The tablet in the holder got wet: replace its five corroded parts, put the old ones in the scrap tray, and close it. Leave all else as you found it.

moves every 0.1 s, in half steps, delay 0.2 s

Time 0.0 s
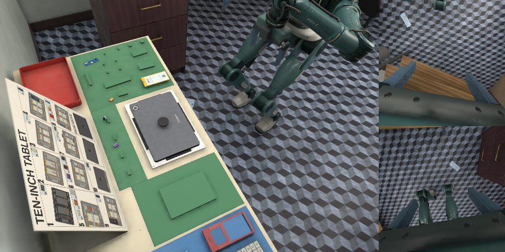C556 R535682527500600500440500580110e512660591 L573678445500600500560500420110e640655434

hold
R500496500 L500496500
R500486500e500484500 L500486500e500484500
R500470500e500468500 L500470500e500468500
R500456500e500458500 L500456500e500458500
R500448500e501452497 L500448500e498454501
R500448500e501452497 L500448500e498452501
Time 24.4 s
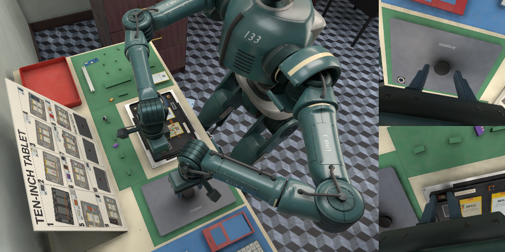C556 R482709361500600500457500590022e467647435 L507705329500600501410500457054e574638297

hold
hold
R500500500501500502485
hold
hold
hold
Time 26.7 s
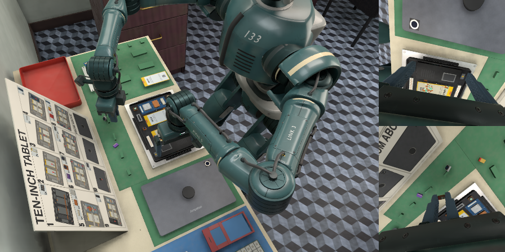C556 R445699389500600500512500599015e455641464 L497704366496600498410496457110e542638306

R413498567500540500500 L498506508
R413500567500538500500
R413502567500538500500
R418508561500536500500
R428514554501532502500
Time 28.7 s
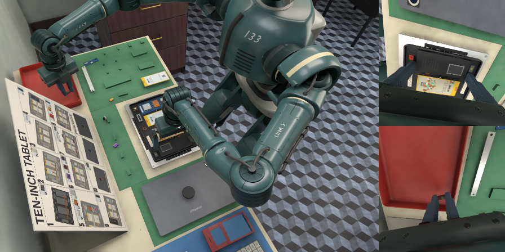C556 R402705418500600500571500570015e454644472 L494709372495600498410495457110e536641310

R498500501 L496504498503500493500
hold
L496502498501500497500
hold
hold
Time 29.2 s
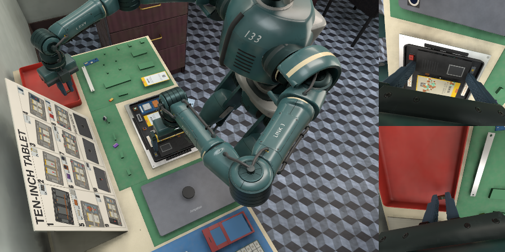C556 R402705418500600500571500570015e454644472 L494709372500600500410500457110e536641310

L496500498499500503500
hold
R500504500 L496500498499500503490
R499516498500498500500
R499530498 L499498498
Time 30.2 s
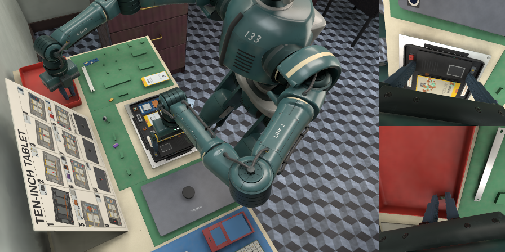C556 R402711418500600500570500571015e454647471 L494710372500600501410500457109e536642310

hold
hold
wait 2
L500498500
L498496501
hold
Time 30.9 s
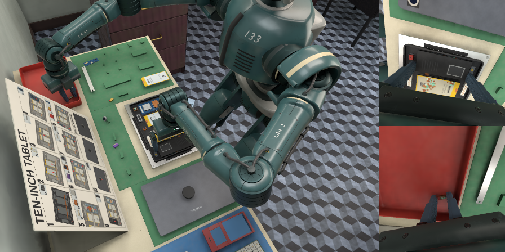C556 R402713418500600500570500571021e454648471 L494709372500600501410500457109e536641310

L500496500
hold
hold
hold
R500490500 L501480494
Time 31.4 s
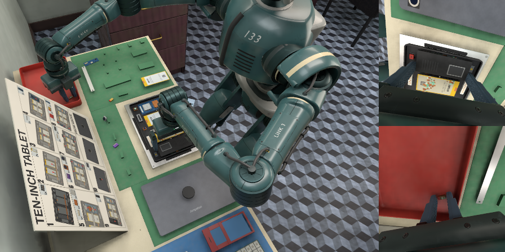C556 R402713418500600500570500571021e454647471 L494708372500600501410500457109e536641310

R502478499e497496502 L505458487e513472491
R502470499e496484501 L515450465e536468478
R502468499500500500494 L528458442e559476469
R514460493500502500500 L537474423e579486463
R530458484 L541490416
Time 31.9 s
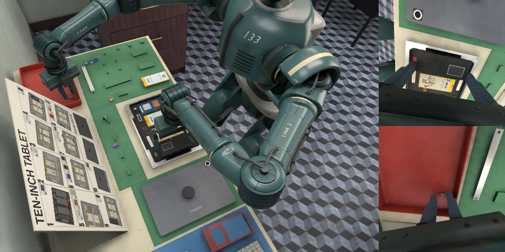C556 R402708418500600500570500571021e454646472 L496700367499600501410500457109e540637307

R553460471500506500500 L542496410
R575472460502508499500 L546498408
R590484450500510500500 L546500408
R597494447499510498500 L546502408
R601498445499510498500 L542504413
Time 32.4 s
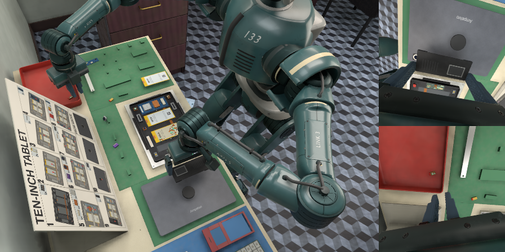C556 R415699411500600500574500568015e454641475 L508698344499600501410500457109e565636298

R602500444499510498500 L538506421
R602502444500510500500 L528510439
R602504444502512499500 L520512459
R602502444501512497500 L510508479
R605500444499510498500
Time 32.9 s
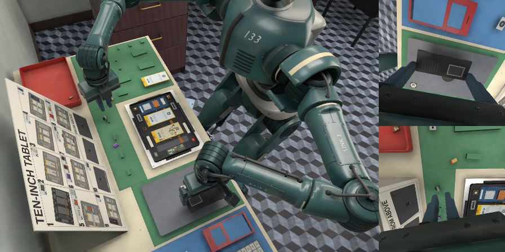C556 R441698396499600500580501561015e454641472 L517700324499600501409500457109e587638297

R603500446500510500500e510492444
R601502445500510500500e514492437 Le498496501
R601500445500510500500e519500433
R602500444499510498500
R599504446499510498500
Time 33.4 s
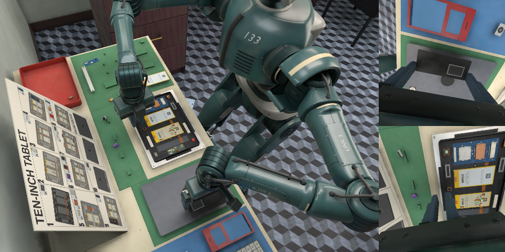C556 R468699381500600500585500552015e456640457 L518700322500600501410500457109e589639297

R593506448500510500500
R583518455500510500500
R569530462500508500500
R543538478
R522536490499502498500
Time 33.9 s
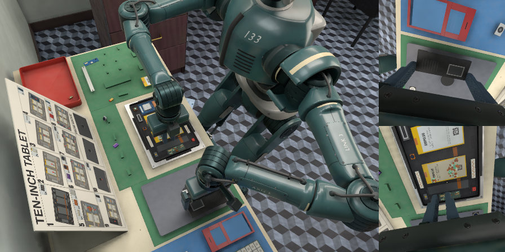C556 R493702368500600500590500544015e464642439 L518700322500600501410500457109e589638297

R508524497
R502508499
hold
hold
R500506500
R501512502
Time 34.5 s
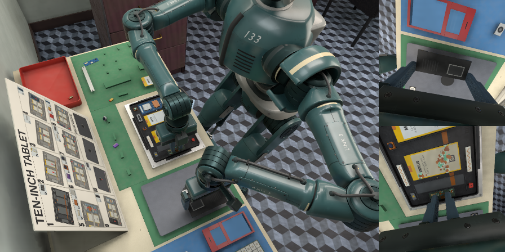C556 R497708366501600500590499543015e467646434 L518700322500600501410500457109e589638297

R499514503
R498510501
R500506500
R500504500
hold
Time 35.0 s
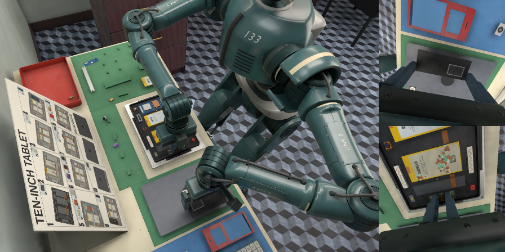C556 R497710366501600500590499543015e467647435 L518700322500600501410500457109e589638297

hold
hold
hold
R500502500498500501484
hold
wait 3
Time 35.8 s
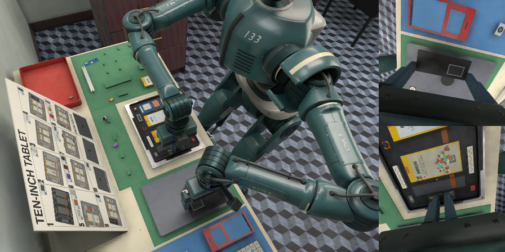C556 R497710366500600499590500543008e467647435 L518700322500600501410500457109e589638297

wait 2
R495502496
R492502491
R492500491
R492496491
R492494491
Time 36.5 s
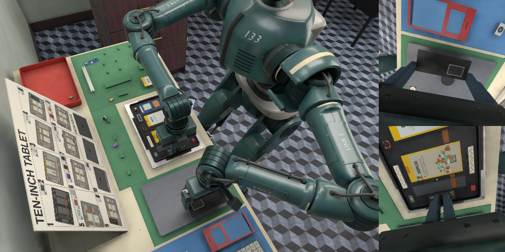C556 R497710366501600500590499543007e467647434 L518700322499600500410500457109e589638297

R492490491
hold
R498496497
hold
hold
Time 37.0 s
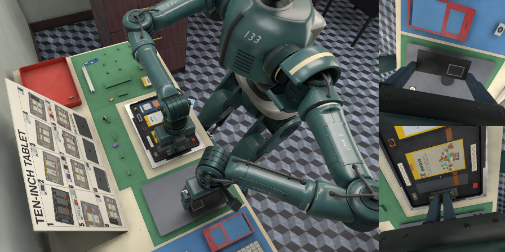C556 R496709365500600499590500543007e467646434 L518700322500600501410500457109e589638297

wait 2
R503498505
R507492510
R500476510
R490460510
R469454519
R448458534
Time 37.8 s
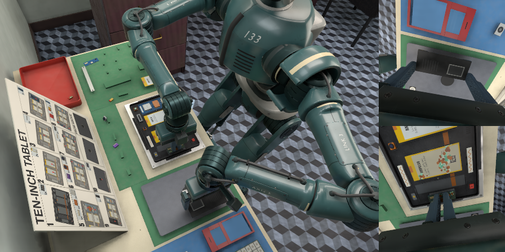C556 R497707366500600499590500543007e467645435 L518700322500600501410500457109e589638297

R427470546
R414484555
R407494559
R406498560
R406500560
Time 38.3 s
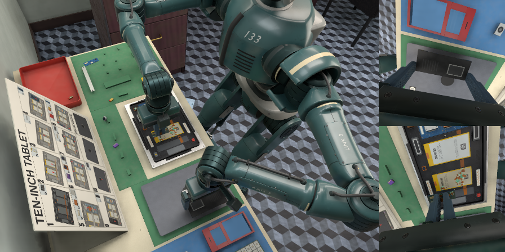C556 R482698375500600499590500543007e460640448 L518700322499600501410500457109e589638297

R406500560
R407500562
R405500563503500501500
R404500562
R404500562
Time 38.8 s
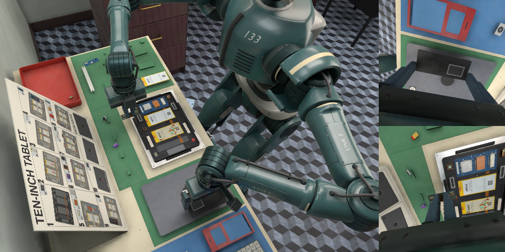C556 R457697392500600499590500543009e454640467 L518700322500600501410500457109e589638297

R407500559
R407500559
R407500559
R406500560
R406500560
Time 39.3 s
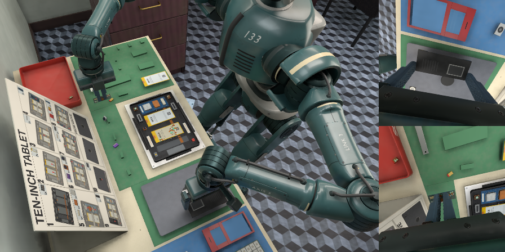C556 R432697408501600500590499543007e454640480 L518700322500600501410500457109e589638297

R404502562
R409502558
R412504556
R419512551
R429522544
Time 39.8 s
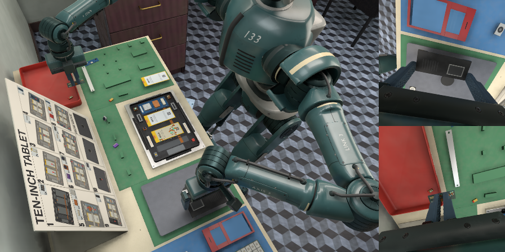C556 R407698424501600500590499543007e454640483 L518700322500600501410500457109e589638297

R453530530
R476534514
R491524504
hold
hold
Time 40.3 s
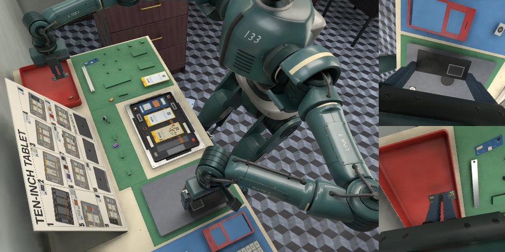C556 R392703434501600500590500543007e454643477 L518700322500600501410500457109e589638297

hold
R500516500
R500532500
R500536500
R499530498
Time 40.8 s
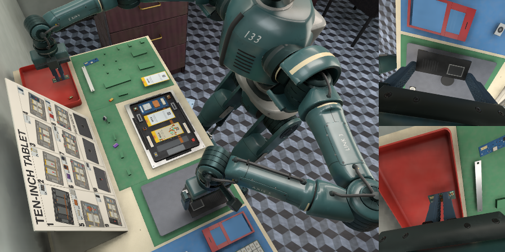C556 R391707434500600500590500543007e454644476 L518700322500600501410500457109e589638297

R500522500
R500514500500500500515
R498506501500500500506
hold
R500502500
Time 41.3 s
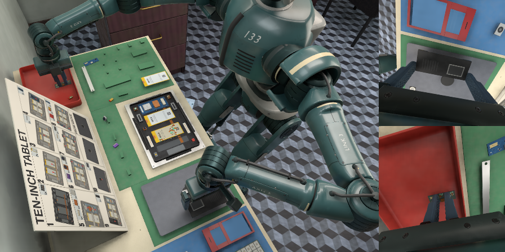C556 R391713434500600500590500543017e454648475 L518700322500600501410500457109e589638297

hold
hold
R500492500
R500482500
R500474500
R500474500
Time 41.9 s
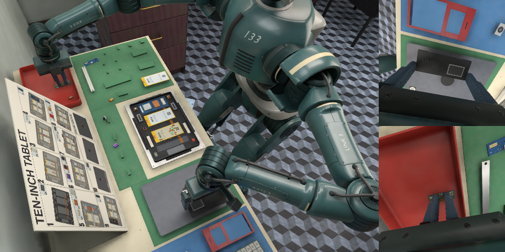C556 R391712434500600500590500543013e454648474 L518700322500600501410500457109e589638297

R500474500
R502476503500500500503
R515474521500498500500
R530474540500496500500
R543482563500494500500
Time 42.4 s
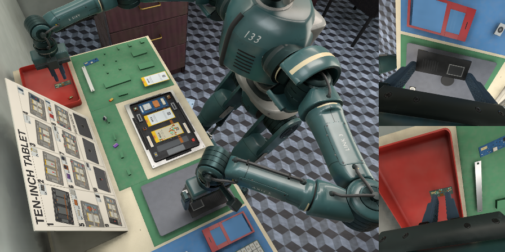C556 R392705435500600500590500543016e454644476 L518700322500600501410500457109e589638297

R551492574499492498500
R556500581499490498500
R558506581499490498500
R553516573499492498500
R543526563501494497500e530498564
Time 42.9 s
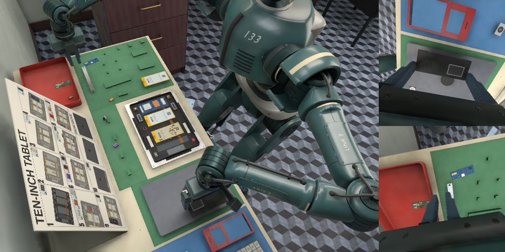C556 R404702452500600500587500549016e457642502 L518700322500600501410500457109e589638297

R528534541502496499500
R514532520
R506522508500498500500
L500500500
hold
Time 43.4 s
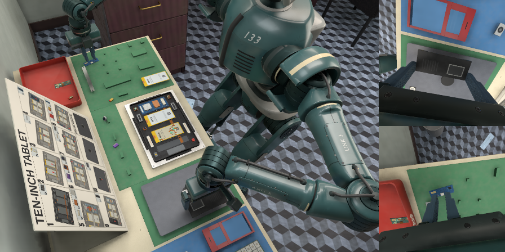C556 R412709464500600500585500553016e464643517 L518700322500600501410500457109e589638297

hold
R497508499499494498500
R494516499499488498500
R496518501500490500500
R498514501
R500510500
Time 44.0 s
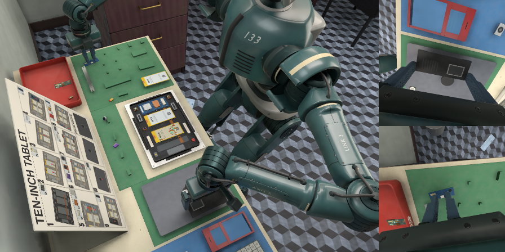C556 R412711464501600499582500557016e464644517 L518700322500600501410500457109e589638297

R500506500
hold
hold
R500502500500500500483
hold
hold
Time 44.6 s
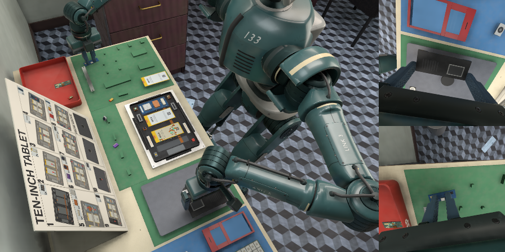C556 R411713464500600500581500558016e464645517 L518700322500600501410500457109e589638297

L500500500
hold
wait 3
R502480499
R505458494
R515442480
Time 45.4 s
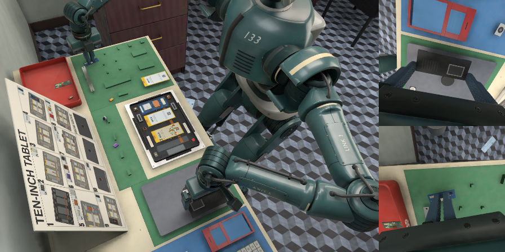C556 R412713464500600500581500558007e464645517 L518700322500600501410500457109e589638297

R531444464502502499500
R547458445
R560476432500504500500
R567490422500504500500
R573496416499504498500
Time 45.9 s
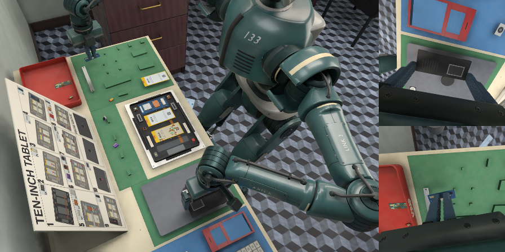C556 R418701457500600500582500557007e464641516 L518700322500600501410500457109e589638297

R573500416499504498500
R574502417499504498500e479494452
R574500417500504500500e479496444
R573500416500506500500e478500437
R574502417
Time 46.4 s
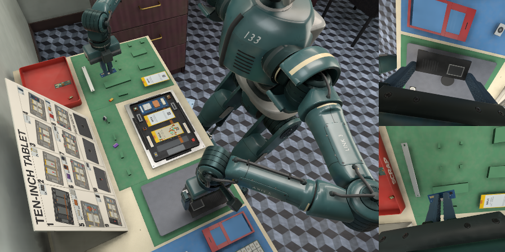C556 R436700435500600500584500554007e459641507 L518700322500600501410500457109e589638297

R575502419499504498500
R574500417500504500500
R571498417500504500500
R571498417500504500500
R571498417497506499500
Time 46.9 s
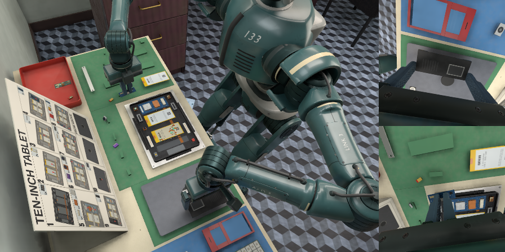C556 R456700413500600501586500551007e454641488 L518700322500600501410500457109e589638297

R573498416
R575500414500504500500
R573500416500504500500
R573500416500504500500
R571500419498504501500
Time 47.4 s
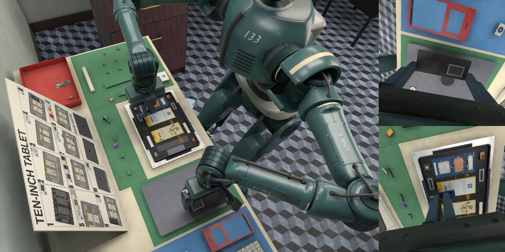C556 R475700391500600500588500547007e455642463 L518700322500600500410500457109e589638297

R567506425498504501500
R558518433497504499500
R549530444499504498500
R531538464
R513536484
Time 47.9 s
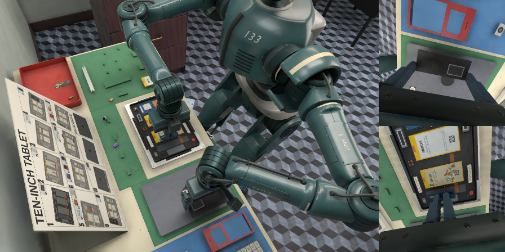C556 R493701371500600500590500544007e464644440 L518700322500600501410500457109e589638297

R504522495
hold
hold
hold
R498504501
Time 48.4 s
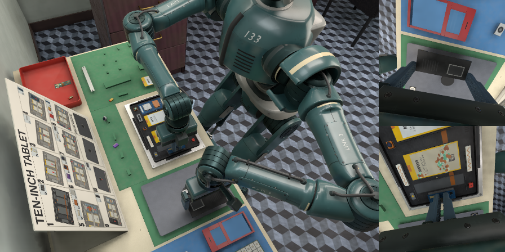C556 R498708365500600500590500543007e468647434 L518700322500600501410500457109e589638297

R498508501
R498512501
R500510500
R500510500
R501508502
hold
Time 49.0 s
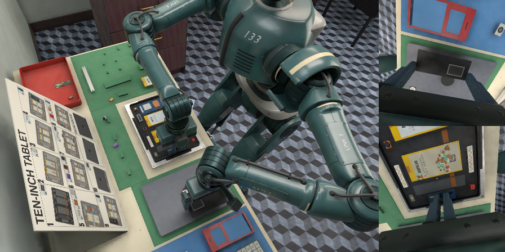C556 R497710366500600500590500543007e468648434 L518700322500600501410500457109e589638297

hold
R500502500500500500515
R500502500500500500505
R500500500
hold
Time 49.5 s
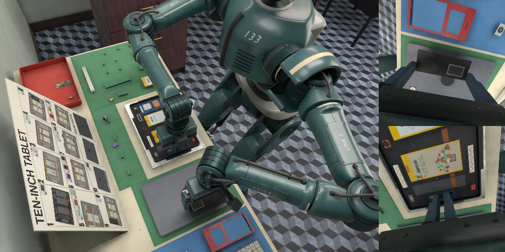C556 R497710366500600500590500543014e468649435 L518700322500600501410500457109e589638297

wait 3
R500490500
R501478502500498500540
R498466504500490500540
R496464508500480500538
R495472511500470500500
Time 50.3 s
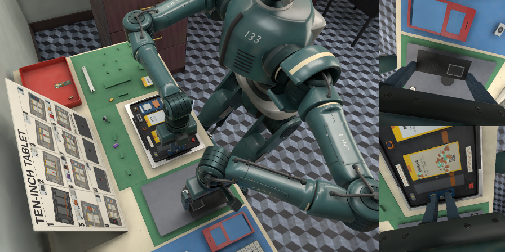C556 R497707366500600500590500544021e467647435 L518700322500600501410500457109e589638297

R497486514500464500500
R496496515501462502500
R496498515501462502500
R497500517500462500500
R497500517502462499500
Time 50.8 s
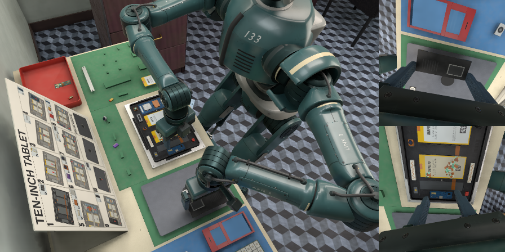C556 R496702369500600500573500568055e465644437 L518700322500600501410500457109e589638297

R496502515502460499500
R496500515500460500500
R496500515500462500500
R499500516500462500500
R497500514500462500500
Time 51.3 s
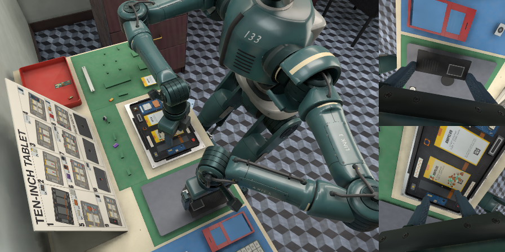C556 R496702373500600500544500590055e463643441 L518700322500600501410500457109e589638297

R496500515500462500500
R496500515500460500500
R496502515500462500500
R496500515500462500500
R496500515500462500500
